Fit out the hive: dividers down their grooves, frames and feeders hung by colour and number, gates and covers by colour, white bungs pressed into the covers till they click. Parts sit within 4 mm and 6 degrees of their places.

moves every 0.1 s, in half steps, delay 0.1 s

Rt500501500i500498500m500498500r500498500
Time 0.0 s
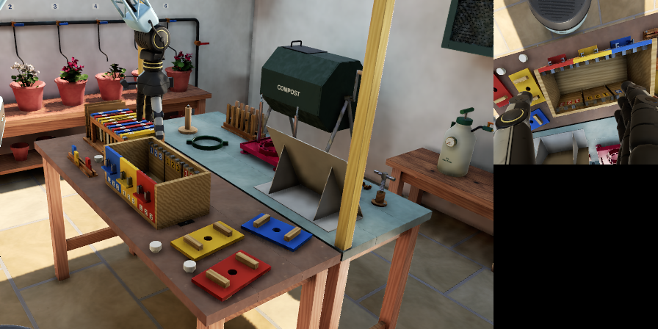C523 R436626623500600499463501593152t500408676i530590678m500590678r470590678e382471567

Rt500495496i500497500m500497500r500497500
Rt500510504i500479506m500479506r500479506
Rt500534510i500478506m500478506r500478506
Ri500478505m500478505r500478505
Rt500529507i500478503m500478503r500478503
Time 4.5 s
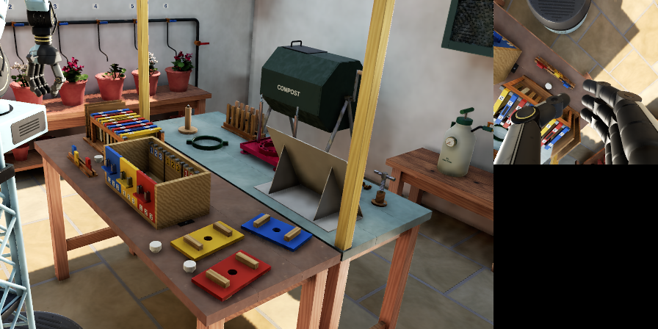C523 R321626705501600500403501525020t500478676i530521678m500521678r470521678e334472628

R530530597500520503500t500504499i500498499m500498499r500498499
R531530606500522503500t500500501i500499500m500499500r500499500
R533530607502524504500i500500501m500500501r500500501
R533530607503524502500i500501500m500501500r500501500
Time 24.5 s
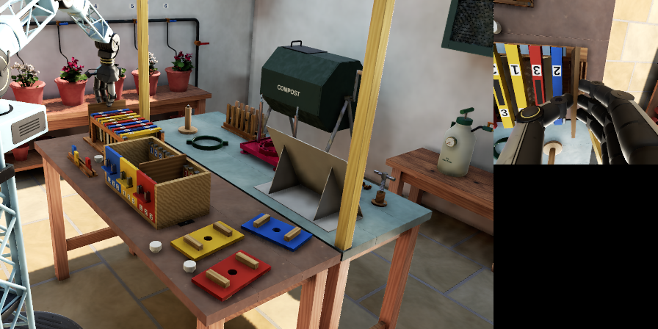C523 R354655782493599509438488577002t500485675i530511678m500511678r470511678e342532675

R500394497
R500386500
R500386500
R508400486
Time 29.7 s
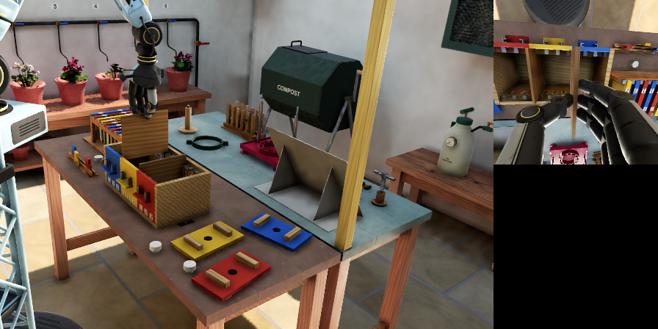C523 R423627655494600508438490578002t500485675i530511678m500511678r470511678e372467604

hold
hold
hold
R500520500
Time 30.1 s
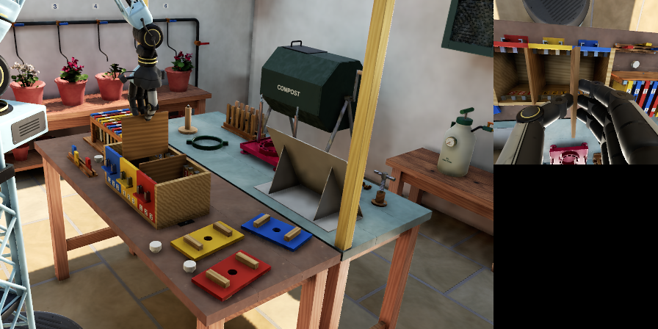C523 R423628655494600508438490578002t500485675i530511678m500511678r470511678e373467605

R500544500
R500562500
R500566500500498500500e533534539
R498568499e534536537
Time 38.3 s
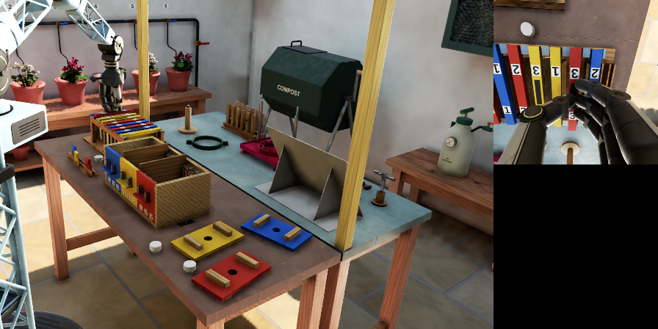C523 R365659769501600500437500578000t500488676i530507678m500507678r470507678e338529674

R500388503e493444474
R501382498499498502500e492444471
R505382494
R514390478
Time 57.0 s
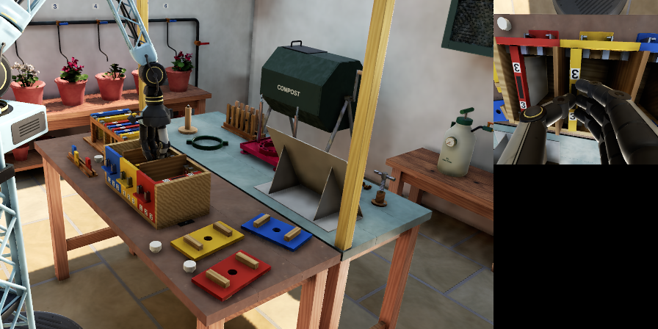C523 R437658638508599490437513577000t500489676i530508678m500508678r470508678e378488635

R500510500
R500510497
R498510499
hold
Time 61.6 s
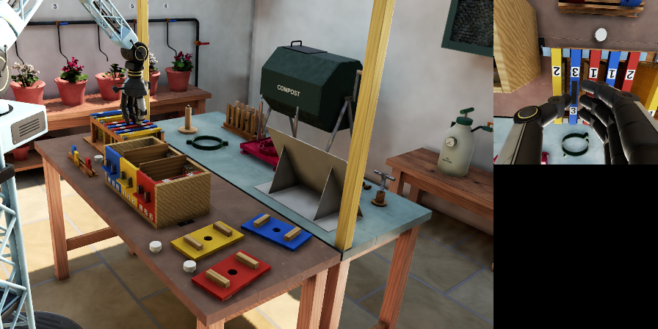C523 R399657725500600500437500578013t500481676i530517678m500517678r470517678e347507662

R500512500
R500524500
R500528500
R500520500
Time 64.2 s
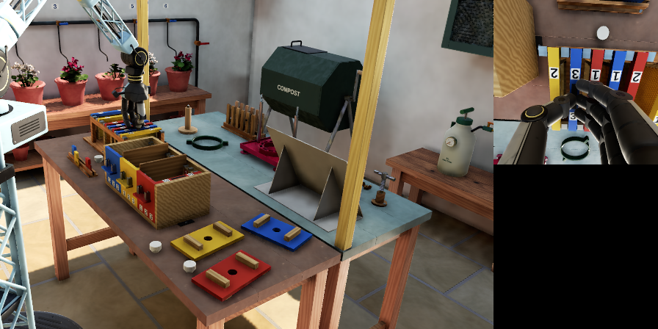C523 R399661725500600500437500578000t500490676i530509678m500508679r470509678e349510663

R500438500
R500412500e481452470
R502394501e477444462
R500386500e479442458
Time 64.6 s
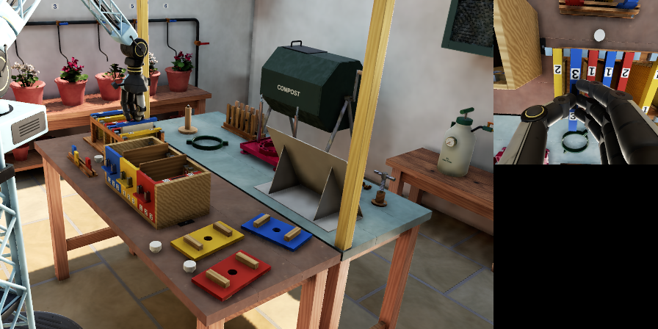C523 R399650725500600500437500578000t500490676i530509678m500508679r470509678e346503659

R502384494e483442454
R506390482e487442449
R517420450e495444445
R524450417e504444442
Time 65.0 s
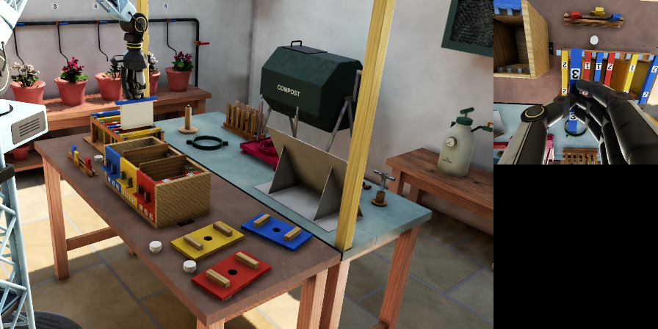C523 R400627723500600500437500578000t500490676i530509678m500508679r470509678e343491649

R533478396e512448443
R534492389e516454447
R535500388e518460448
R534500389e518464448
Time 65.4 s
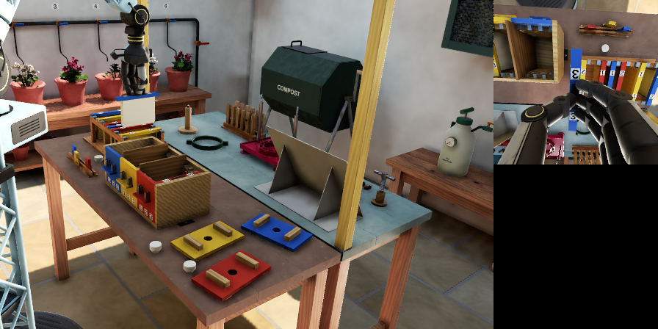C523 R405620707500600500437500578000t500490676i530509678m500508679r470509678e344480637

R535498388e519466449
R534498389e519468449
R534504389e521472453
R533514393e524482463
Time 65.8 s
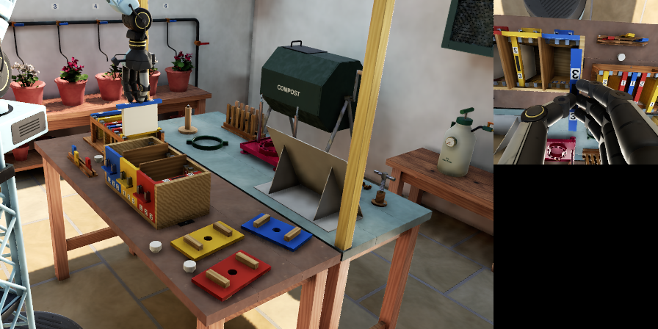C523 R411621683500600500437500578000t500490676i530509678m500508679r470509678e349472626

R526546419
R515578448
R507588478
R502578494497500498500
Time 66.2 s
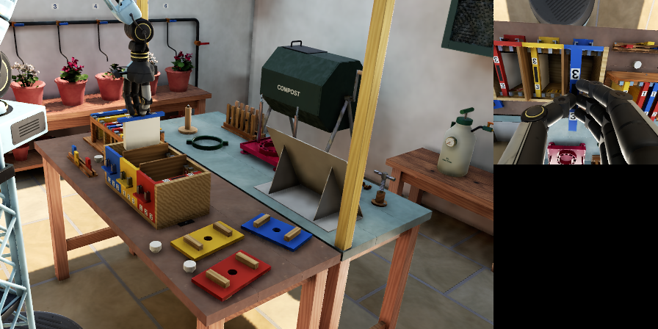C523 R417630663500600500437500578000t500490676i530509678m500508679r470509678e355472623

R498574499495500496500
R497578500492500494500e509550563
R500576500492500494500e502550562
R498564499495500493500
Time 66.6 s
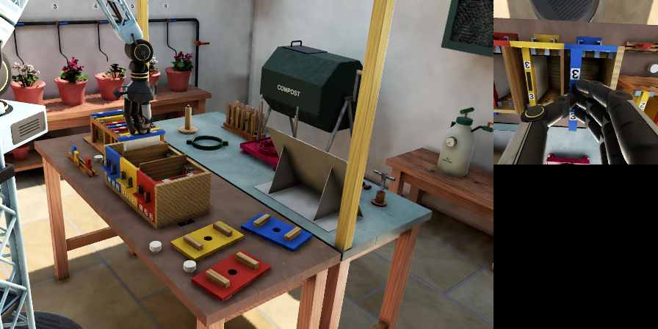C523 R417646662502600497438504578000t500490676i530509678m500508679r470509678e361481634

R498536499497500495500
hold
hold
hold
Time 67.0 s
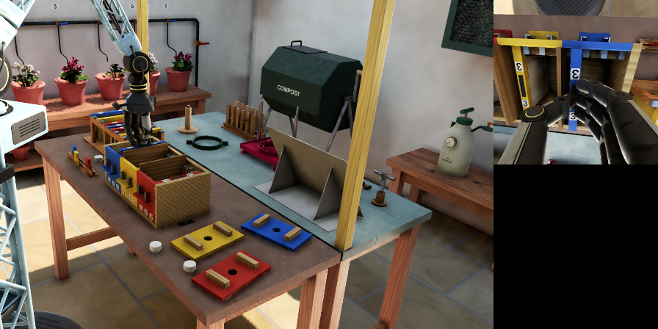C523 R417655662505600493438508578000t500490676i530509678m500508679r470509678e361487641

R501500498
R500504500498500499500
R499508502495500496500
R498512503494500495500
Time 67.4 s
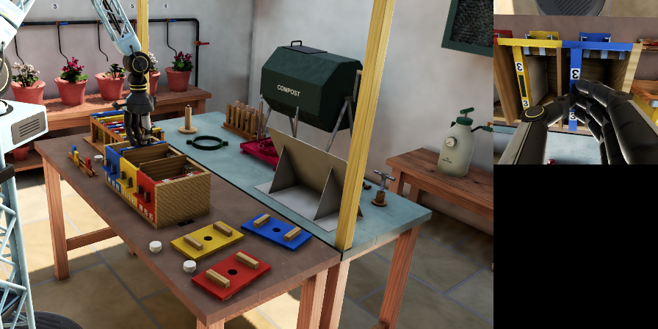C523 R417655662505600493438508578000t500490676i530509678m500508679r470509678e360487642

R499512502
R498512499497500498500
R500512497497500498500
R497512500
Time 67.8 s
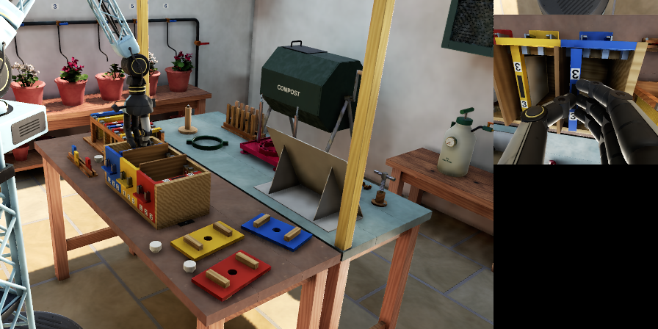C523 R417658662508599490438513577000t500490676i530509678m500508679r470509678e358490646

R500512500
R501510498
R500510500
R500510500
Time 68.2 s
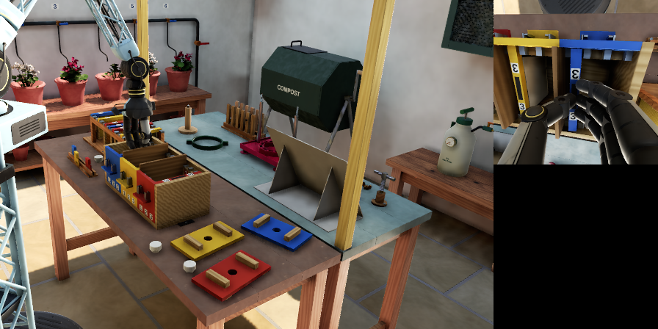C523 R417660662509599489438514577000t500489676i530509678m500508679r470509678e358492648

hold
R501504498
hold
hold
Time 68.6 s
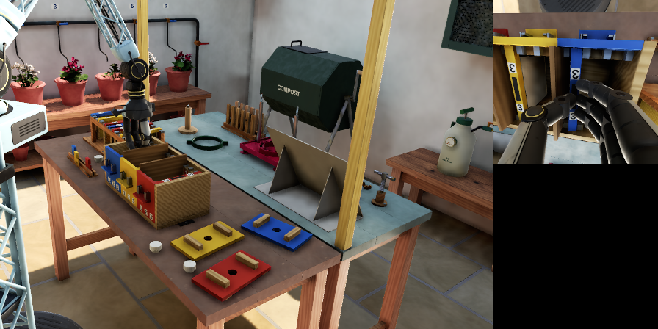C523 R417661663509599489438514577000t500490676i530509678m500508679r470509678e358493648

R500500500
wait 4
Rt500526484i500488493m500485492r500487493
Rt500508494i500499498m500497497r500498498
Rt500494499i500507500m500507499r500507500
Rt500490500i500508501m500509500r500508500
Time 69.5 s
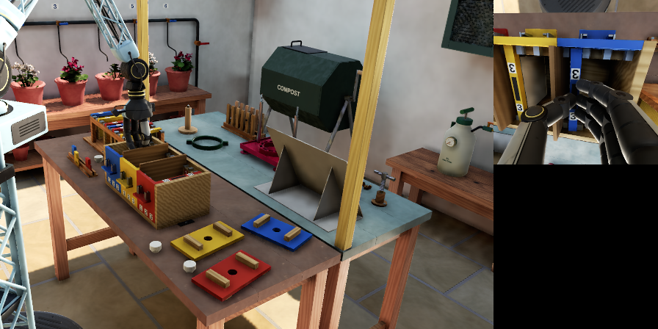C523 R417662663509599489438514577000t500490676i530509677m500509678r470509678e358493648

Rt500489501i500508502r500508501
Rt500489502i500504501m500503501
Rt500490502i500501500m500501500r500501500
R504500495t500490503
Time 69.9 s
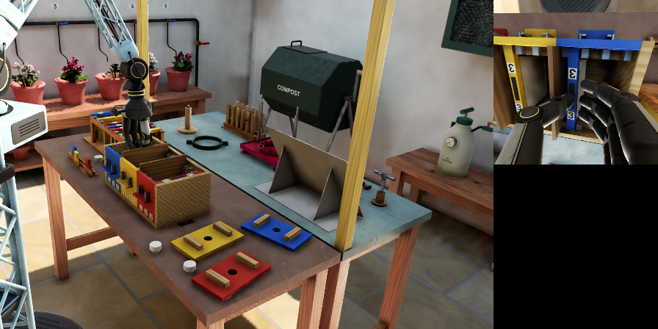C523 R417661663509599489438514577008t500486674i530517678m500517678r470516678e357493649

R504486495t500490503
R504470495t500490503
R497448510502514501500
R485438532502532501500
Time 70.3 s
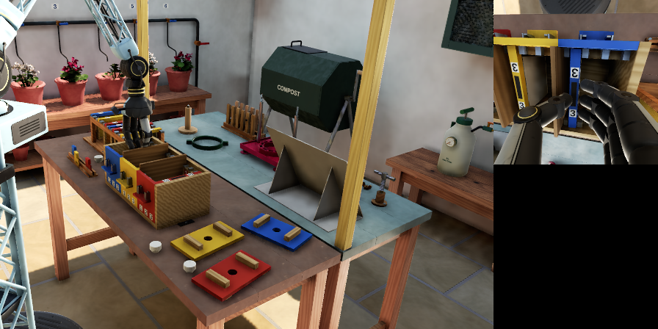C523 R417658663509599489438514577013t500480676i530517678m500517678r470517678e356491647

R472454562502556501500t500500501
R462480584502576501500t500505499e432530541
R456498595503588500500t500506499e434546552
R452502600504592501500e437548547
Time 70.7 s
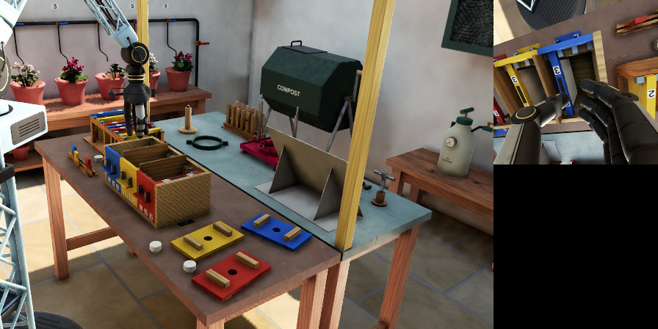C523 R412649673504599488470513594018t500476677i530517678m500517678r470517678e345491649

R453500595506590499500
R457502594506588499500
R457502591504586498500
R458500589504584498500e448544531
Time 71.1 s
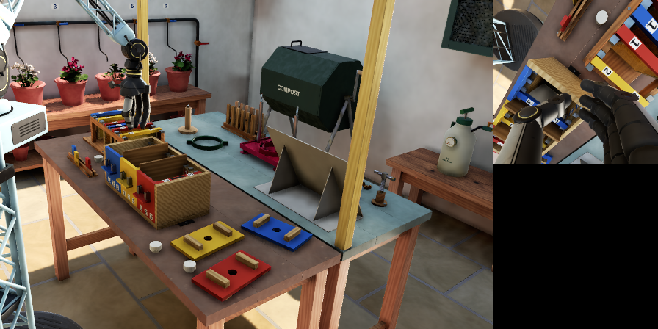C523 R402649694497600490533510594014t500480676i530517678m500517678r470517678e333501658

R457500588504582498500e445544528
R458502586505580497500e447544525
R460502583505580497500e450544522
R460500580502578497500e452544519
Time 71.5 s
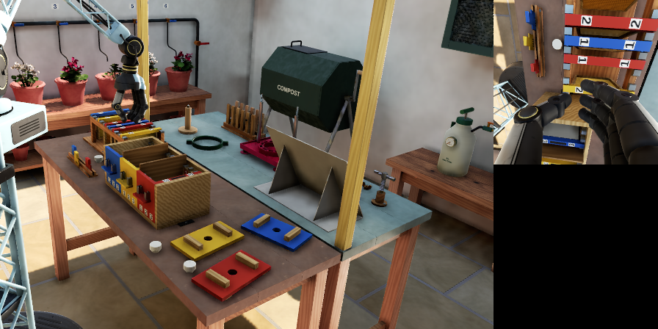C523 R394649713495600495580507559014t500480676i530517678m500517678r470517678e322510665

R460500580502576497500e452548519
R462500577502574497500e454548517
R464500576502572497500
R465500574501570496500
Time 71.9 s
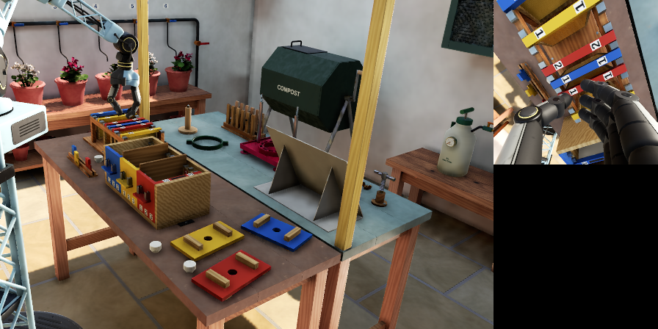C523 R385649730496600499600505508014t500480676i530517678m500517678r470517678e312521669

R465502574501568496500
R463500573501568496500e470552515
R464502571501568498500e473558515
R464508571501568498500
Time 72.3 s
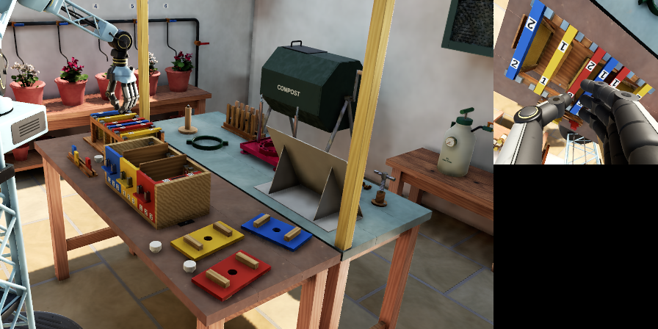C523 R378649745498600500591501460014t500480676i530517678m500517678r470517678e305531672

R468516567500562497500
R477532548500546497500
R489542527501528498500
R497532510
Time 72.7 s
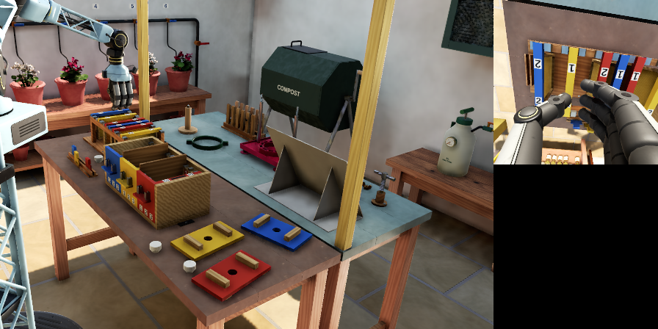C523 R372651758500600499569499427014t500480676i530517678m500517678r470517678e303544676

hold
hold
R498498499
hold
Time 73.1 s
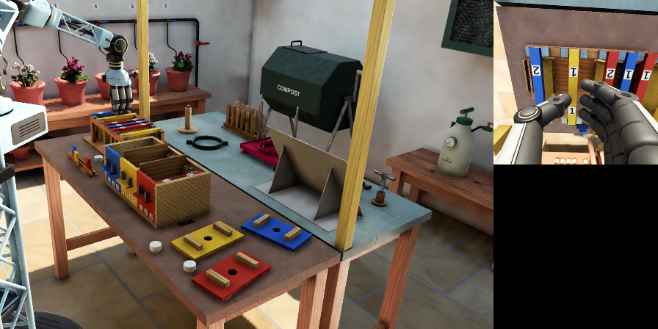C523 R371656760501600500563500422014t500480676i530517678m500517678r470517678e303547677

hold
R502502501
R502512501
R500522503
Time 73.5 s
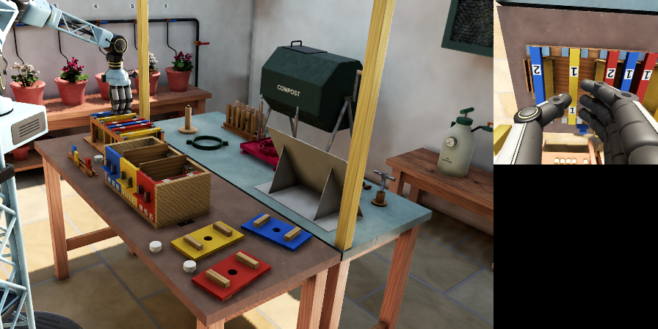C523 R371656760500600500563500422014t500480676i530517678m500517678r470517678e303546676

R499524502
R500520500e499516504
Re498512503
hold
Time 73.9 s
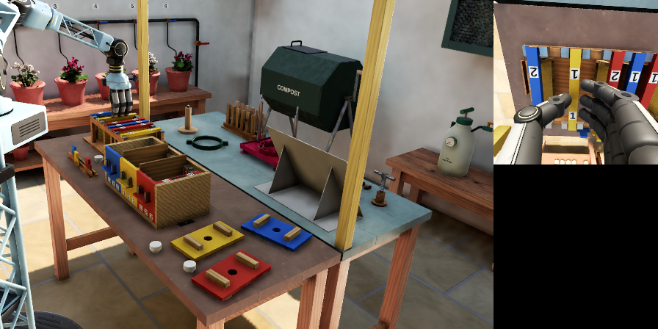C523 R371661760500600500563500422014t500480676i530517678m500517678r470517678e303549677

R500500500
hold
Rt500503499i500498500m500498500r500499500
Rt500506500i500495500m500495500r500495500
Rm500495500
